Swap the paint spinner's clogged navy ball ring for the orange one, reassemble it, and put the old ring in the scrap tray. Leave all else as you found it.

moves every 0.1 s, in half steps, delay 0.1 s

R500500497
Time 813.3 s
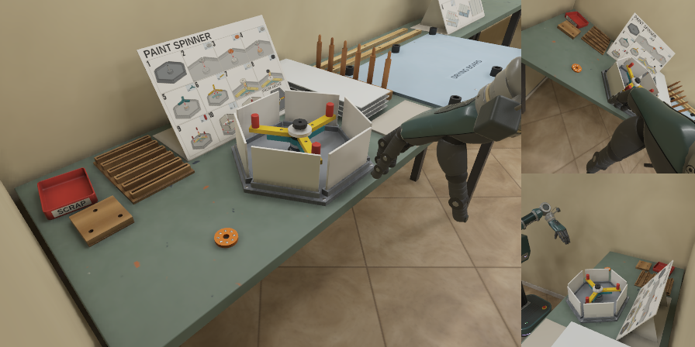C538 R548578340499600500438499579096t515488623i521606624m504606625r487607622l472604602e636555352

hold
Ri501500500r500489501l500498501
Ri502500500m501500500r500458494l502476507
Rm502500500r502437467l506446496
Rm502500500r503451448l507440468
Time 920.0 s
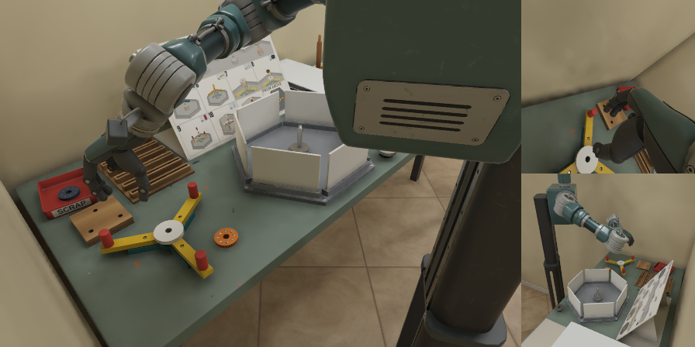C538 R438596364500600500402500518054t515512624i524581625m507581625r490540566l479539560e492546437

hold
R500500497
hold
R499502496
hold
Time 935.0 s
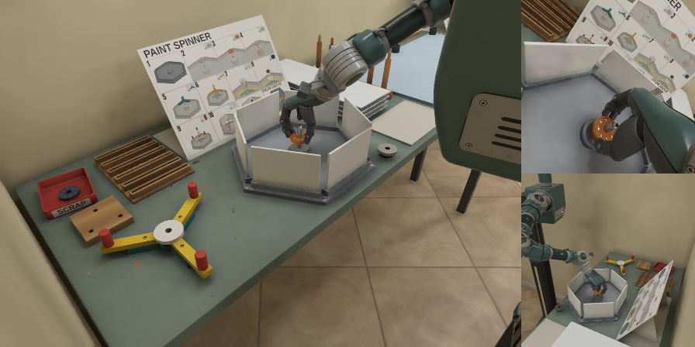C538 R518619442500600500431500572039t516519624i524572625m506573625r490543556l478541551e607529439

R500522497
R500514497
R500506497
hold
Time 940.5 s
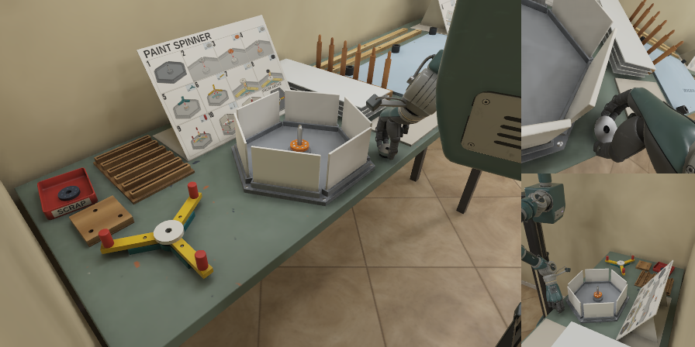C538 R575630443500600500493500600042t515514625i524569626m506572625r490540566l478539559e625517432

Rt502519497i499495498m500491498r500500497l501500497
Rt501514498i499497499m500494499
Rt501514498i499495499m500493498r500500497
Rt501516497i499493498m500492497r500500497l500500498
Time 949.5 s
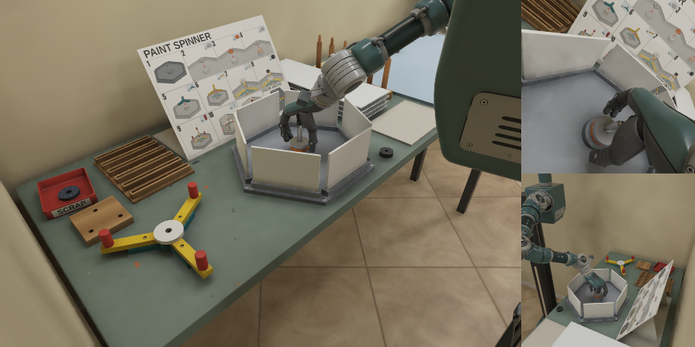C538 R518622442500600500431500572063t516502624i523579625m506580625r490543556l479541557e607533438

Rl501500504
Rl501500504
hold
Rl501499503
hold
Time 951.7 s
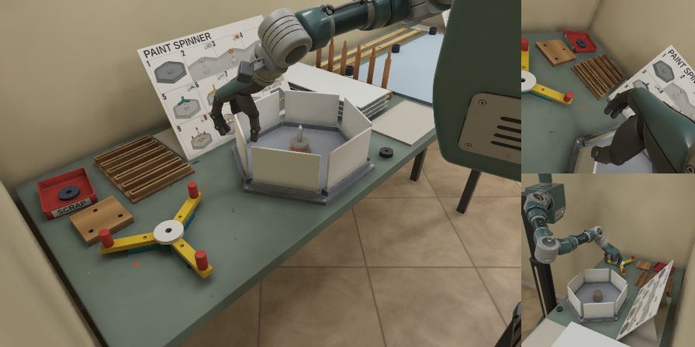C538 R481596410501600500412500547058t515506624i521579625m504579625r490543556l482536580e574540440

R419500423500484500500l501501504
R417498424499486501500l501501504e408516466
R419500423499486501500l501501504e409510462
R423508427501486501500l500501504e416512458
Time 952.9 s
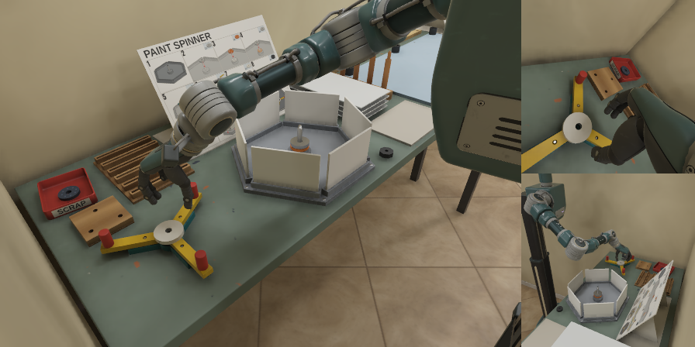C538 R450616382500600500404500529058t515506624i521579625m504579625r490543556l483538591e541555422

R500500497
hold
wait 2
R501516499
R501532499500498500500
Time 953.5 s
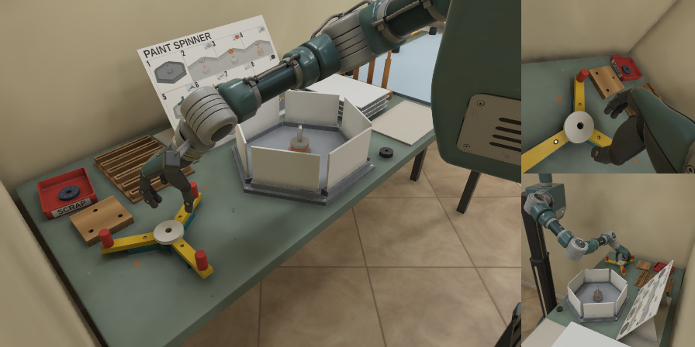C538 R450618381500600500404500529058t515506624i521579625m504579625r490543556l483538591e541556422

R504546499e500512492
R503546497
R501546499
R500542497
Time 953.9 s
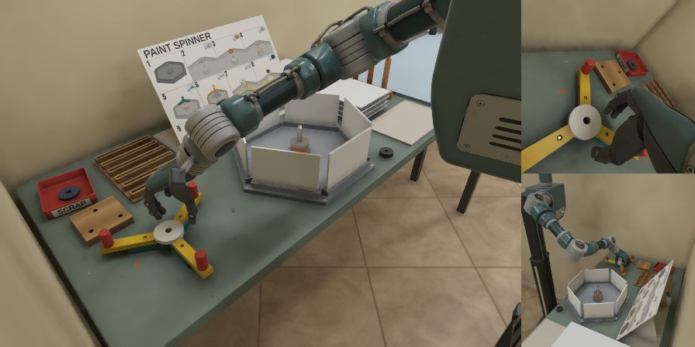C538 R450627382500600500404500528058t515506624i521579625m504579625r490543556l483538591e542558420

R500530497
R502520496
hold
R501502499
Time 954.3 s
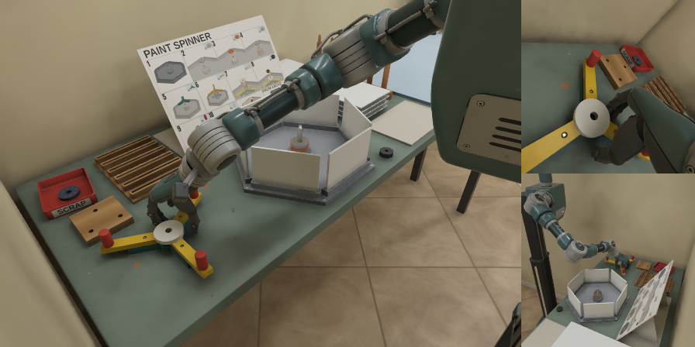C538 R450633382500600500404500528058t515506624i521579625m504579625r490543556l483538591e542562418

Rm500500501
hold
R500500497t500509500i500492500l498505506
Rt500525500i501493501
Rt498522501i501493501m500497500l500505505
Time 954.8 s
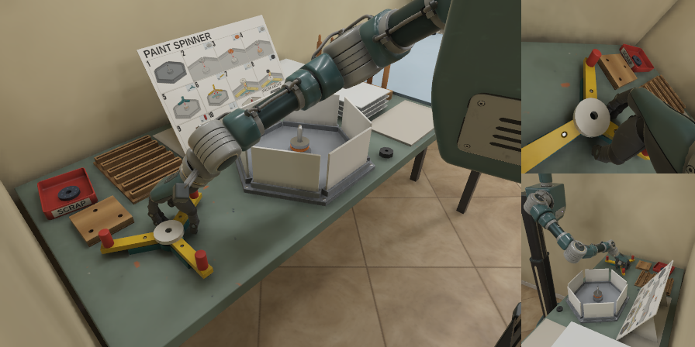C538 R450633382500600500404500528050t515512624i521574625m504578626r490543556l480540595e542562418

Rt499520500i501493501m500491501l502504504
Rt500523497i500491500l504505504
Rt501528493i499490499l504505503
Rt503529490i499488498l504504502
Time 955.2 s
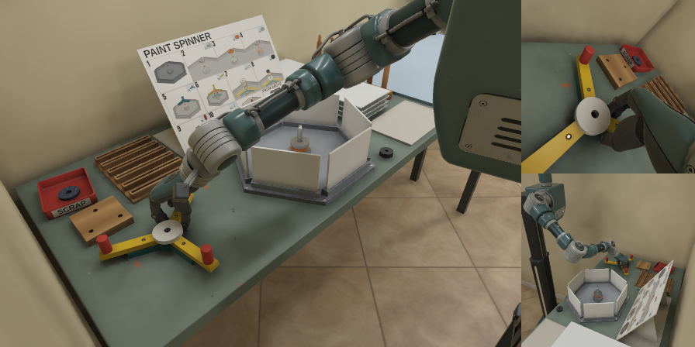C538 R450633382500600500404500528022t513533626i523568627m504571626r490543556l478545601e542562418

Rt504529490i499487497
Rt506529490m500496500l503504502
Rt507528490l503504502
Rt508528490m500495499l503504502
Rt509527491m500494499
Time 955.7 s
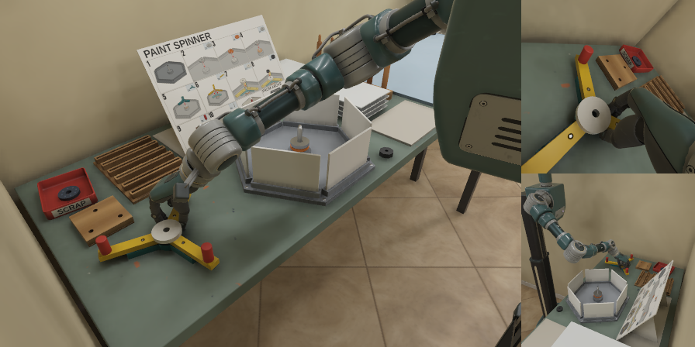C538 R450633382499600500404499528021t513536626i523570628m504574627r490543556l478547603e542562418

hold
hold
R503500497500500500500
R504496496
R504492496503500500500t501505497l501500499
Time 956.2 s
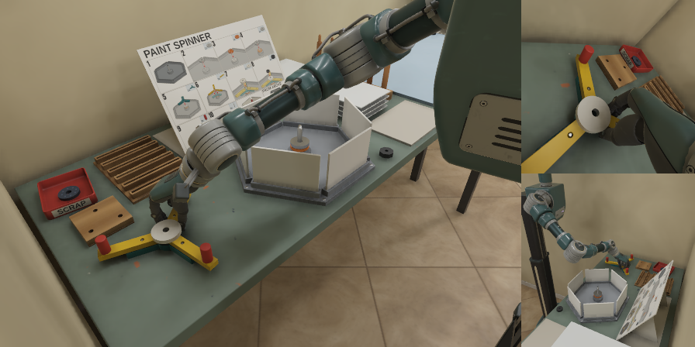C538 R450632382500600501404499528021t514537626i523571628m504575628r490543556l479548603e542562418

R504488496t499500497l501499498
R506486495501500501500t497497498
R504486496501500501500t499506496m500496499l500501499
Rt501518494m500496500l500503501
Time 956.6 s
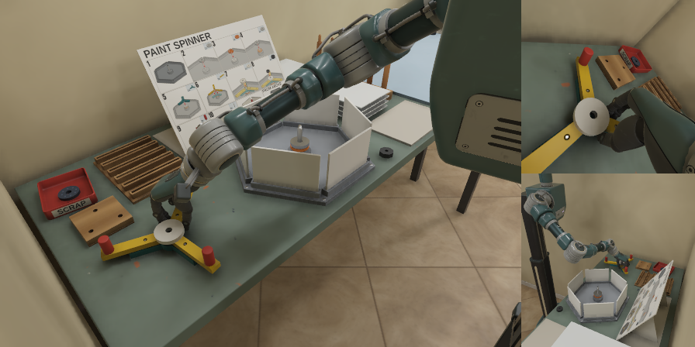C538 R451631381499600502404499528023t513530626i522565627m504570627r490543556l478545601e543562418

R500492497t503520494i499492498m500495500l499504503
hold
Rt505518495l499499502
R500494497t506516495i499490497
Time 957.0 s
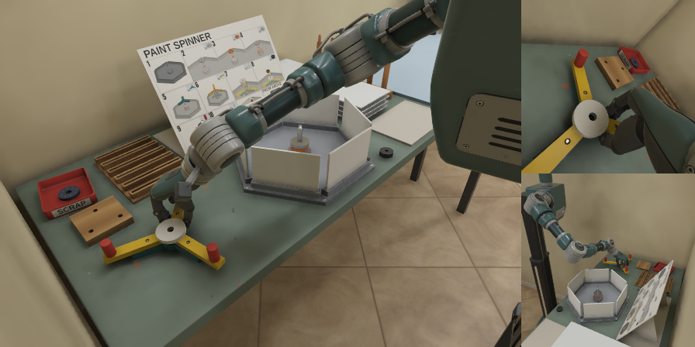C538 R452630381499600503404499528022t512531625i522566627m504569628r490543556l478547602e543561418

R501478499500500503500t507516495m500494498l499499501
R503456497i499489497l497501501e501482516
R503434497501500504500t504516495l496504502e499472523
R502418496500500506500t501516495m500495499l496506503e499468523
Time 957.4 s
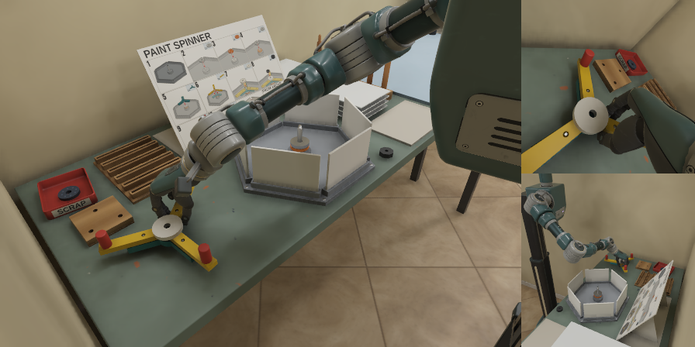C538 R452626382498600503404497528022t516531625i522567627m504569628r490543556l479544602e543560420

R502410496500500506500e501466524
R503410497500500506500e499466523
R504412499500500506500e501466521
R510414505501500504500e505466523
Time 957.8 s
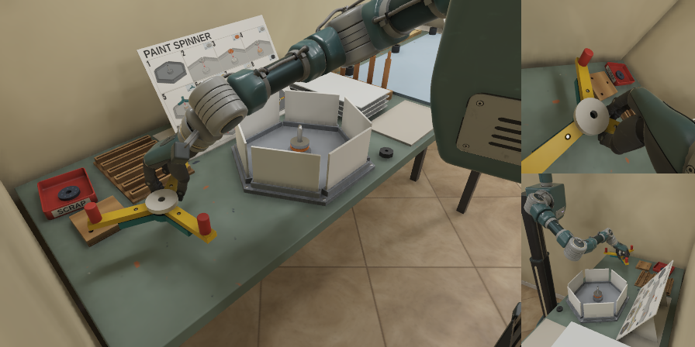C538 R452609381494600504404493528022t514531625i522567627m504569628r490543556l476548603e543553425

R529434525501506504500e527472529
R554460545500510503500e554480537
R572480564499514501500e577482540
R579492569499516499500e584484536
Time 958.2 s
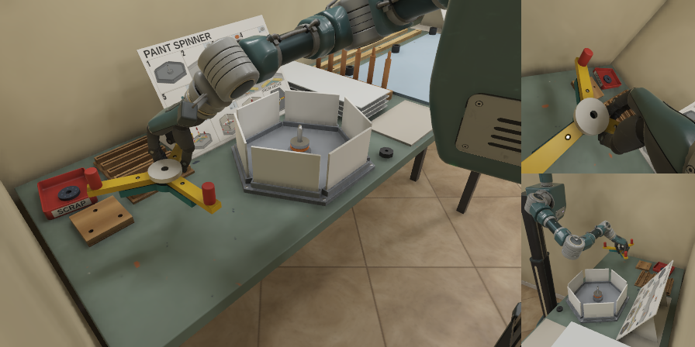C538 R457596386491599505406490532022t514531625i523567627m504569628r490543556l476548603e549548431

R579498569499516499500e587482531
R576500566500516500500e590480528
R575498567500516500500e591476524
R576498569499516499500e594472518
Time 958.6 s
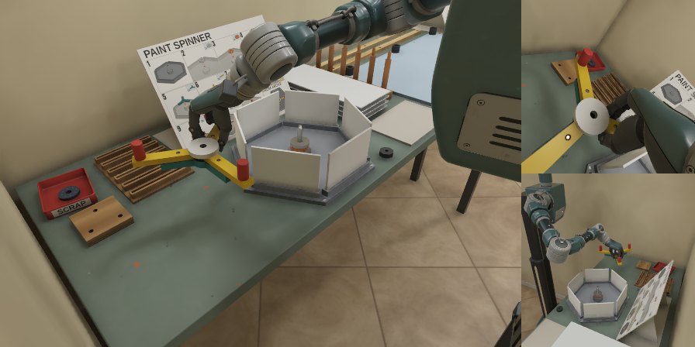C538 R474595401492600505410490542022t514531625i523566627m504569628r490543556l476548604e567544438

R579498569499516499500e596466514
R579498569500516500500e595460510
R579498569500516500500
R577498567500516500500
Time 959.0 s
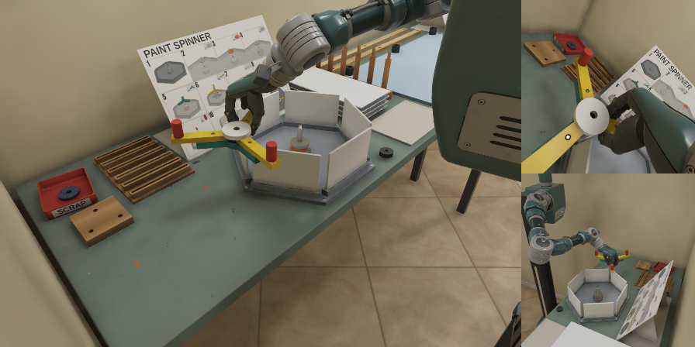C538 R490595416493600506415491552022t514531625i523566627m504569628r490543556l476548604e586538441

R577496567500516500500
R576496569500516500500
R577496570500516500500
R576498569500516500500
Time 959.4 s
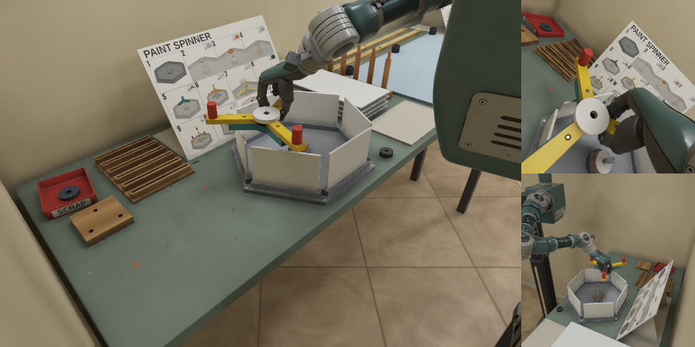C538 R506595431493600507422491562022t514531625i523566627m504569628r490543556l476548604e604529440

R576500569500516500500
R570506563500516500500
R551524542
R528540521500506500500
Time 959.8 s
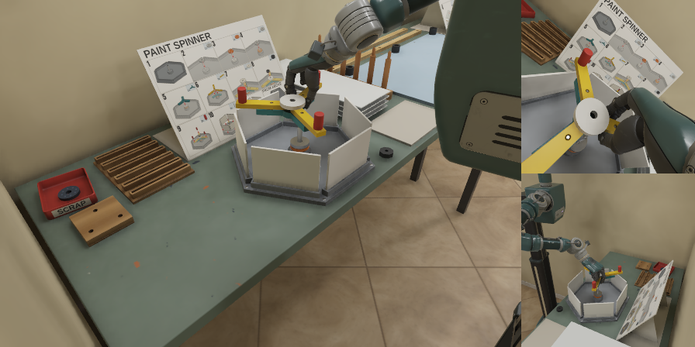C538 R521596446494600508429491570022t514531625i523566627m504569628r490543556l476548604e618520436

R510540505
R501528499
R499512496
hold
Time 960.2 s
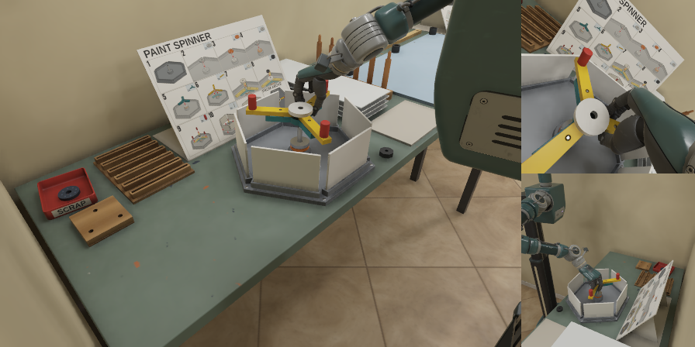C538 R525604449495600508431491572022t514531625i522566627m504569628r490543556l476548604e618521436

hold
hold
hold
R500500497494500497500
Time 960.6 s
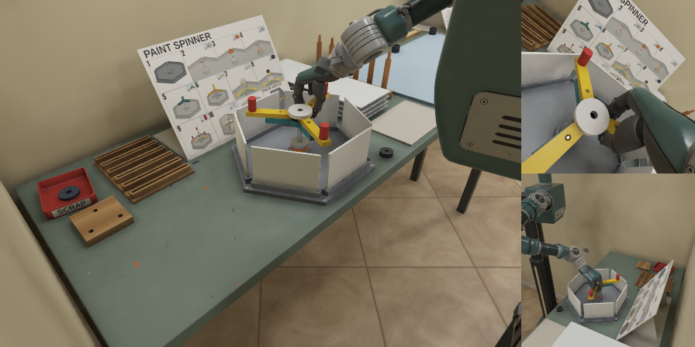C538 R525605449495600508431491572022t514531625i522566627m504569628r490543556l476548604e618521436

R500504497490500495500
R499502496492500497500
hold
hold
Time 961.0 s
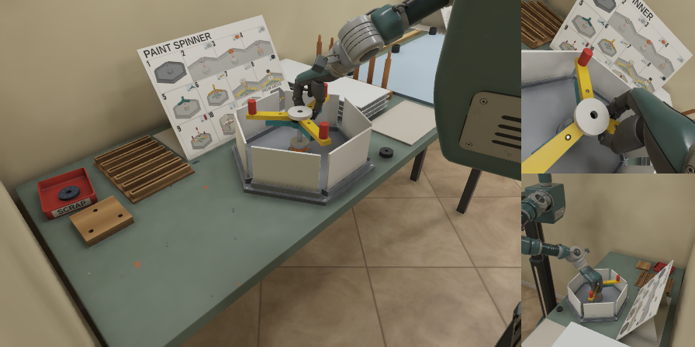C538 R525606449497600503431496572022t514531625i522566627m504569628r490543556l476548604e617522436

hold
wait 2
R500500497
R500504497
R500508497
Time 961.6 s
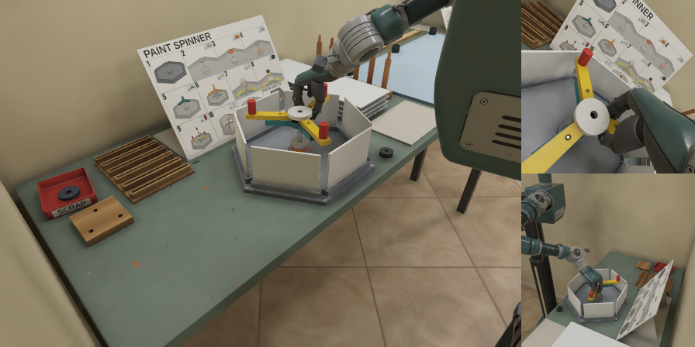C538 R525606449497600503431496572022t514531625i522566627m504569628r490543556l476548604e617522436

R500508497
R502506496
R502506496
R502506496
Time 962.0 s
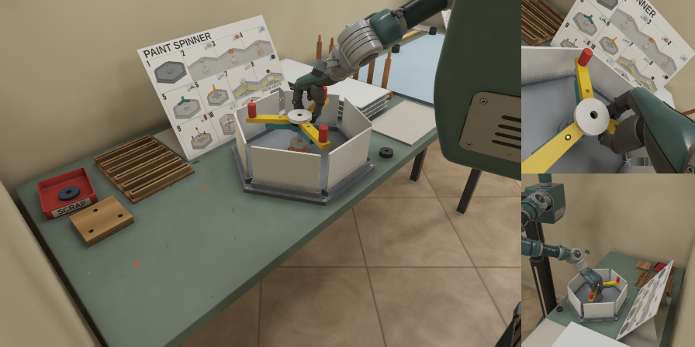C538 R525608449497600503431496572022t514531625i522566627m504569628r490543556l476548604e617523436

R500508497
R500494497l502497498
Rt504515495l503495497
Rt505515495
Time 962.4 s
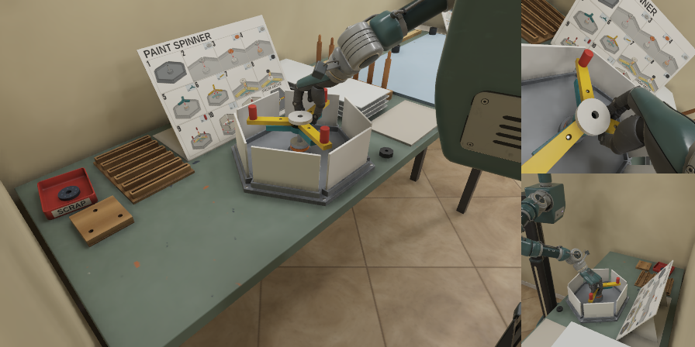C538 R525609449497600503431496572022t514531625i522566627m504569628r490543556l477547603e616523436

Rt504516495
Rt503517495l499502501
Ri499490497m500496499l498504502
R501498499
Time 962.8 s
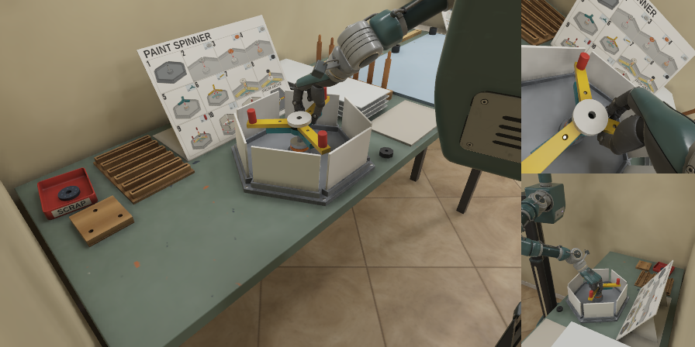C538 R525608449497600503431496572022t515531625i522566627m504568628r490543556l479545601e617523436

R501502499
R503506497
R502508496
R500508497
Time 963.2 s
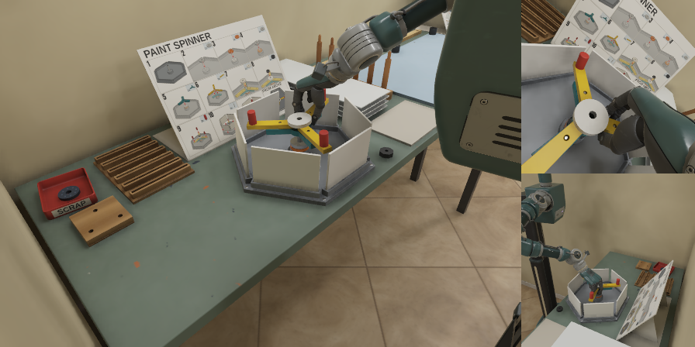C538 R525610449497600503431496572022t514531625i523566627m504569629r490543556l478546602e616523436

R500508497
R500508497
R502510496
R500510497
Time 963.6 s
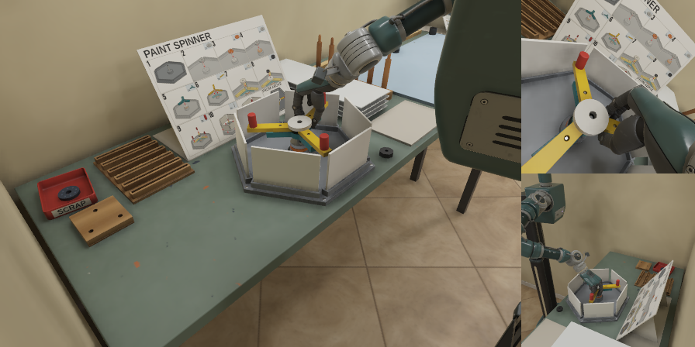C538 R525612449497600503431496572022t514531625i523566627m504569629r490543556l478547602e616524436

R500510497
R500508497
R500508497
R500508497
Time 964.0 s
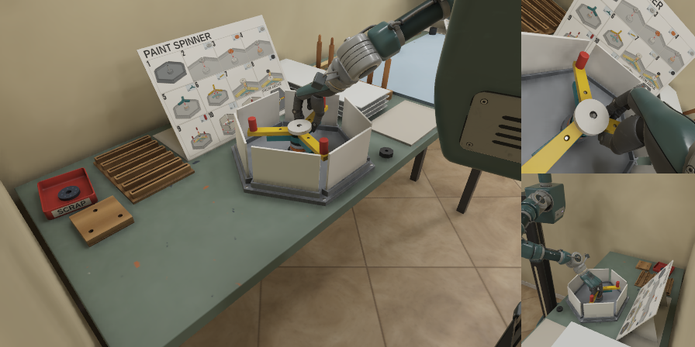C538 R525615449497600503431496572022t514531625i523566627m504569629r490543556l477547602e615526437

R502508496
R502508496
R500508497
R500508497l500499500
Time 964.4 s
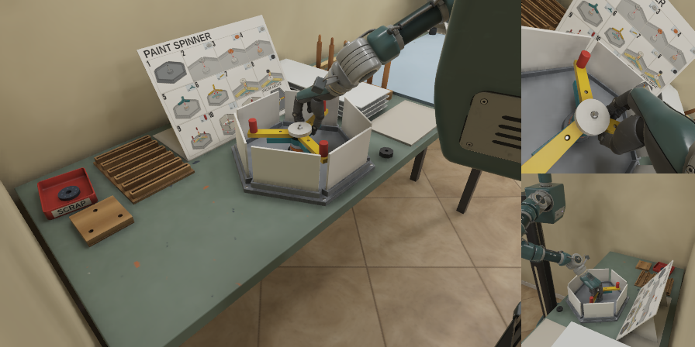C538 R525617449497600503431496572022t514531625i523566627m504569629r490543556l477548603e614527437

R500506497501500501500
R500496497500500500500
hold
R500496497500500500500t504516495
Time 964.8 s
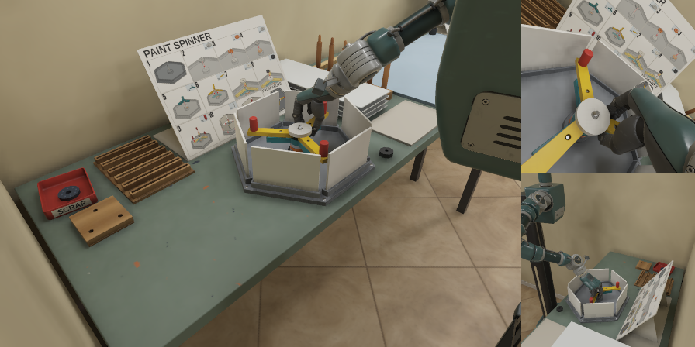C538 R525617449497600503431496572022t514531625i523566627m504569629r490543556l477546603e614527437

hold
hold
hold
R499498496500502500500t503514496i499491498m500496499
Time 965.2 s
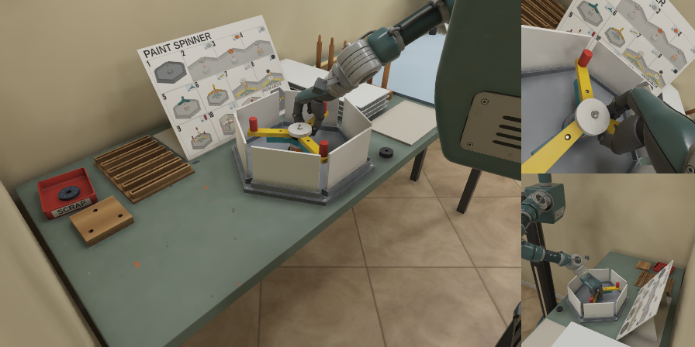C538 R525617449497600503431495572022t514531625i523566627m504569629r490543556l477546603e614527437

R499500496500504500500t501506498i500496499m500498499
R500500497500504500500t500499500i500501500m500501500
R500496497500504500500m500501500
R500478497t501499500i500502500m500502500
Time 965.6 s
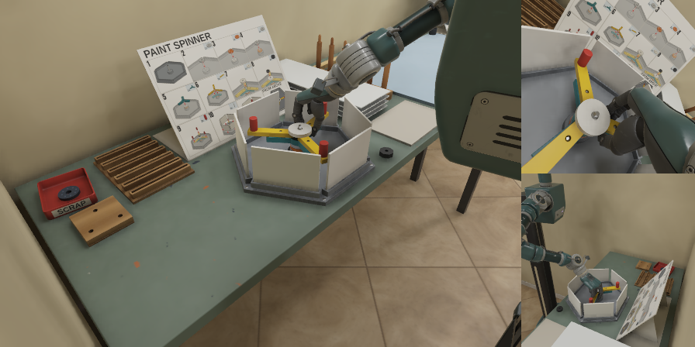C538 R525617449497600503432495573025t514529625i523567627m504570629r490543556l477546603e614527437

R500454497t501498500i500502500m500503500
R503424497500508500500t501496500i500504500m500503499r500499502l503494492
R511408497499516499500t500491500i500507499m501505498r500498506l505489474
R540418493499522499500t500487500i501510499m502508498r500497507l503491470
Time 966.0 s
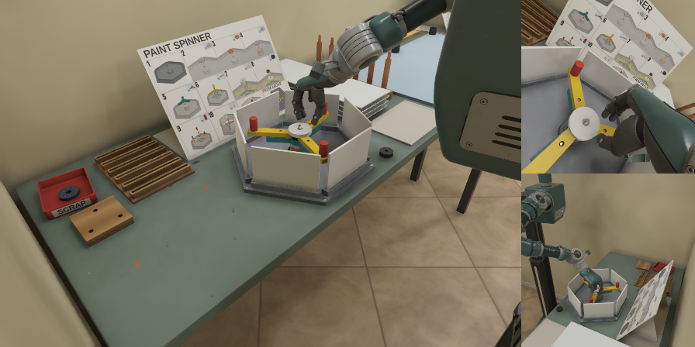C538 R525606449497600503436495577031t515526625i523571627m504573628r490543557l479542597e616524436

R572444489499526499500t500489500i501508499m502507498r500498506l499498473
R597472486499524499500m501503499r500499505l499503484
R607490485499522499500r500500502l500502493
R609498482499522499500r500500502l500500498
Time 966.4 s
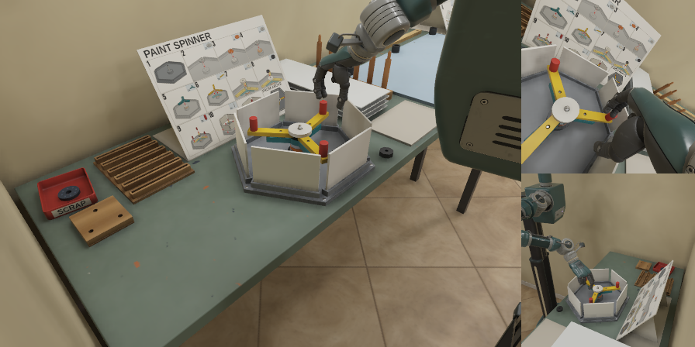C538 R540596447498600503450496586051t514514625i524580626m506580626r490540565l479537564e626512432

R608500483499524499500l500500498
R608502483497524497500e545436452
R604508484497524497500
R587530487499524499500l500501499
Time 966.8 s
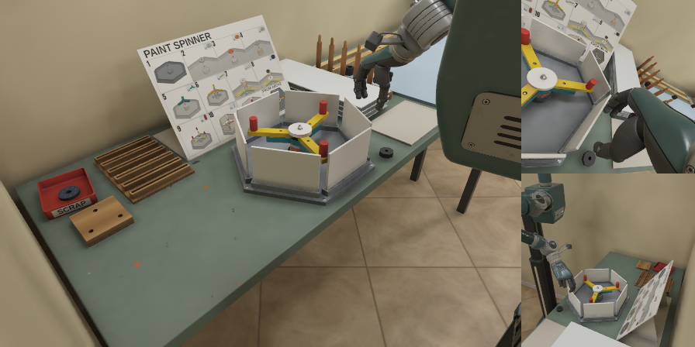C538 R563596444499600502465498594052t514514625i524580626m506580626r490540566l479538562e636498423

R563558490499526499500
R533580497499524499500l500501499
R509588497499520499500
R499590499499520499500l500501499
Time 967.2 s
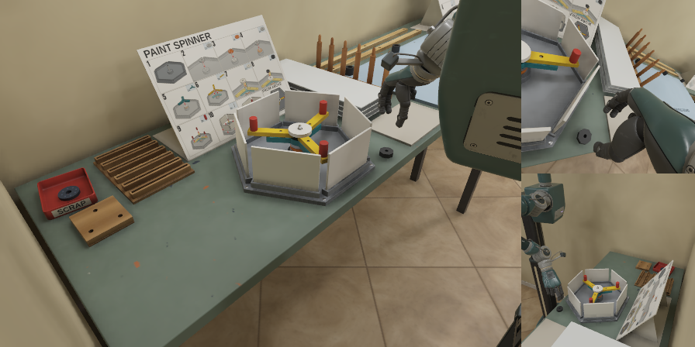C538 R575609443499600501481499598052t514514625i524580626m506580626r490540566l479539561e636499423

R497586497499518499500
R499572496500514497500
R499552496500508497500
R500526497
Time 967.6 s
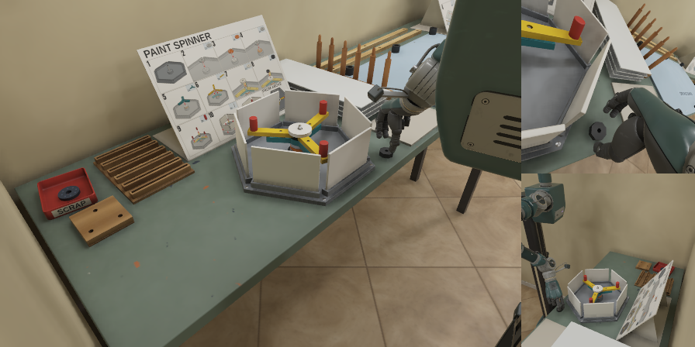C538 R574625443500600501492499600052t514514625i524580626m506580626r490540566l478539560e628513431

R500508497500502500500
hold
R500498497
R500500497
R500506500
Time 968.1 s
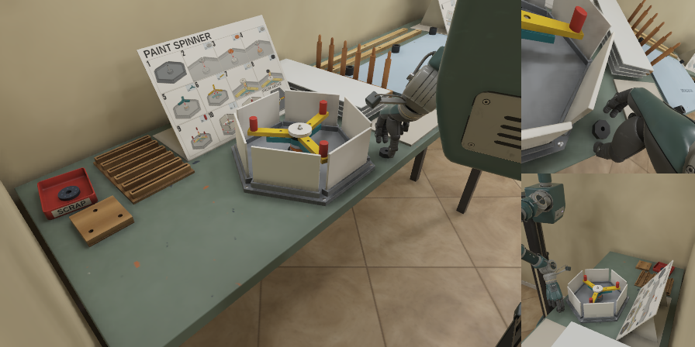C538 R574628443500600500494500600052t515514625i524580626m506580626r490540566l478539560e626516432

R500514500
R500518500
R500518500
R500512500
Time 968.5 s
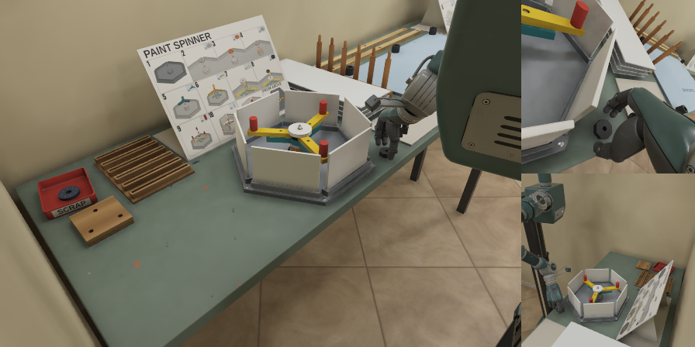C538 R574630443500600500494500600052t514514625i524580626m506580626r490540566l478539560e625518432

R500504497
hold
hold
Rt500503500i500497500m500496500
Rt500505500i500495500m500494500
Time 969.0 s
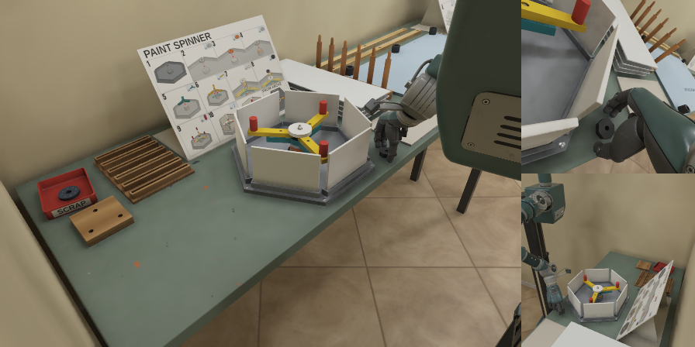C538 R574632443500600500494500600052t515514625i524580626m506580626r490540566l478539560e624519433

Ri500495500m500494500
Rt500505500i500495500m500494500
Rt500505500i500494500m500494500
Rt500505500i500494500m500494500
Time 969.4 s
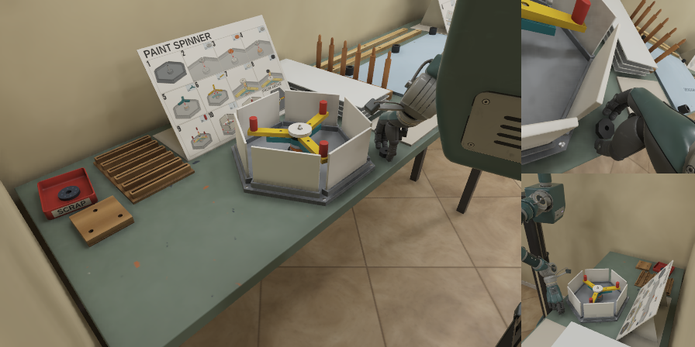C538 R574632443500600500494500600040t515519625i524574626m506573626r490540566l478539560e624519433

Rt500505500i500494500m500494500
Rt500506500i500494500m500494500
Rt500500499i500494500m500499499
Rt500500499i500496500
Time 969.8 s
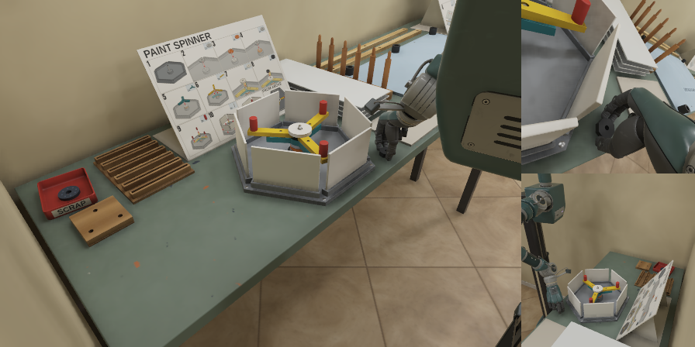C538 R574632443500600501494500600030t515523625i524567626m506568627r490540566l478539560e624519433

Rt501515497i499495498m500493497r500500499l501500499
Rt502526494i499492497m500488496r500500497l501500497
Ri499492497m500488496
Ri499491497r500500497l501500497
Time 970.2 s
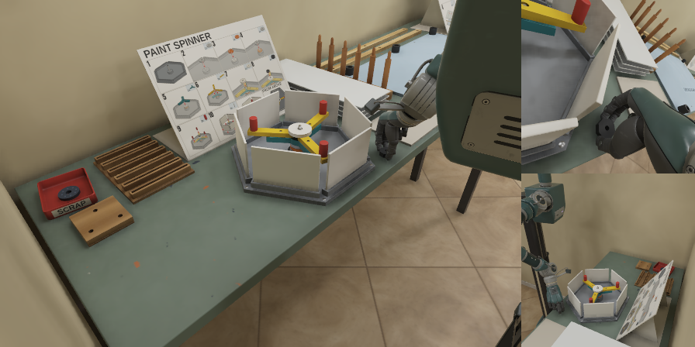C538 R574632443500600500494500600027t515524625i524565625m506567626r490540565l479539558e624519433

Rm499487495r500500497
Rl500500498
Rr500500497l500500498
hold
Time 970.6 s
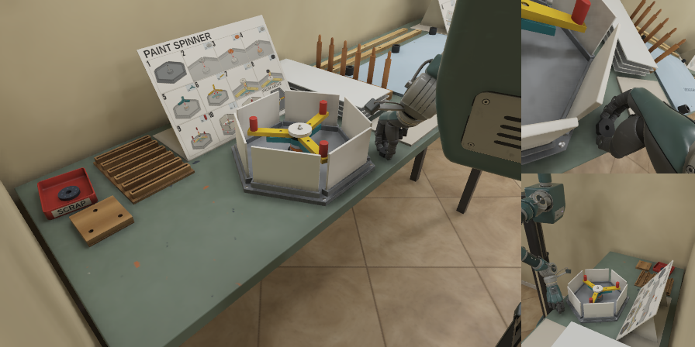C538 R574632443500600500494500600026t515525625i524564625m506567626r490540561l479539555e624519433

Rt503522494r500501497l500501498
R500496497
R500482497
R499462499r500501499l500501498
R500432500
